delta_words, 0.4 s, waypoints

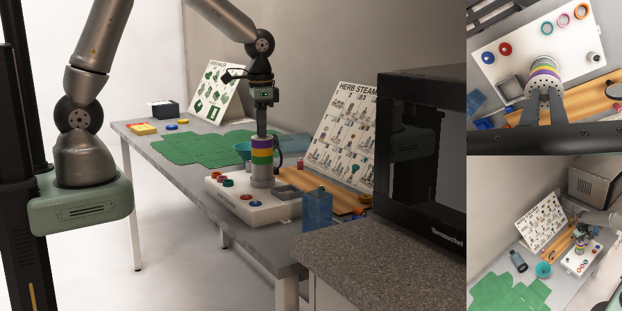R 62 299 1248, 0 100 0, -10 0 100, 13. Base. Camera 491, -1 28 96, 100 4 0

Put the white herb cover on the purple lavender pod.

R left 1 down 1 tipaway 0 open 10 B500499500
